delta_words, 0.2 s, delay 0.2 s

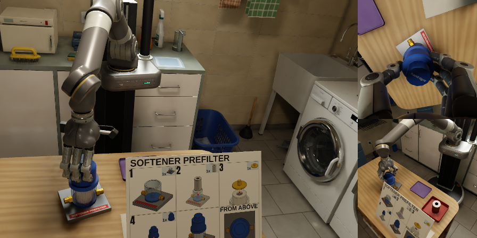R -215 661 793, 0 100 -1, -8 -1 -100, 70, tips 0 -46 175, 30 38 177, 0 48 178, -30 37 177. Camera 814, 6 49 87, 99 -13 0

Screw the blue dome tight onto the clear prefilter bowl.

R right 2 down 2 tipaway 1 cw 50 close 14t500524495i500491498m500477496r500491498
